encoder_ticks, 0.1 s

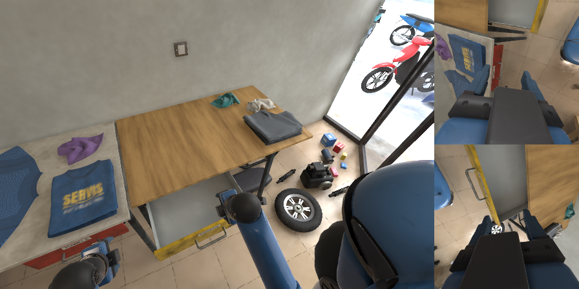R joints -8 -17 145 -4 -98 -84, 392 -189 1011, 50 0 -87, 87 0 50, 70. L joints -7 -17 145 -4 -97 -84, 392 189 1010, 50 0 -86, -86 0 -50, 70. Torso joints 732. Base. Head -24 46. Camera 105 -35 1659, 64 -28 -72, -41 -91 0
1961,1854,3699,2007,931,1094,70,1964,1849,3697,2005,939,1090,70,732,0,0,2048,1774,2568

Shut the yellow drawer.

1957,1855,3699,2004,930,1097,70,1969,1849,3697,2009,940,1087,70,732,9,-51,2054,1775,2568
